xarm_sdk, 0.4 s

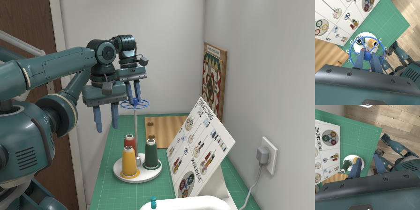R 403 -34 306, 0 0 -100, -71 -71 0, 36. L 400 216 302, 19 -15 -97, -68 -73 -1, 21. Base. Camera 711 -650 605, -23 91 -33, 97 24 -1
right.set_servo_cartesian([403.3, -34.2, 305.6, 179.9, 0.0, -45.1])
right.set_gripper_position(279)
left.set_servo_cartesian([400.2, 215.9, 301.9, -179.1, -14.0, -43.0])
left.set_gripper_position(159)
base.move(0.0, 0.0, 0.0)

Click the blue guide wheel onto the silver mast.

right.set_servo_cartesian([403.4, -34.3, 305.3, 179.9, 0.0, -45.1])
left.set_servo_cartesian([399.9, 215.6, 303.0, -178.6, -13.5, -43.7])
left.set_gripper_position(275)
